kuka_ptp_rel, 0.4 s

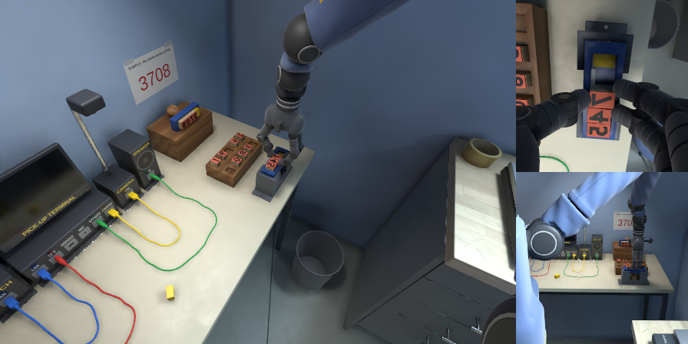R joints -4 132 -34 120 -37 19 -54, 453 -712 119, 2 0 -100, -99 14 -2, 22, tips 0 -23 176, 15 21 178, -15 21 178. Torso joints 613. Base. Camera 344 -139 665, 19 -65 -74, -94 -34 6

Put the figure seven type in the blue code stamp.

PTP_REL {A1 0.41, A2 0.36, A3 -0.08, A4 0.05, A5 -0.13, A6 0.43, A7 -0.04}
GRIP(28.5)
SET_thumb({thumb_x 0.0, thumb_y -10.6, thumb_z 2.2})
SET_index({index_x 0.0, index_y 8.9, index_z 1.7})
SET_middle({middle_x 0.0, middle_y 10.2, middle_z 2.4})
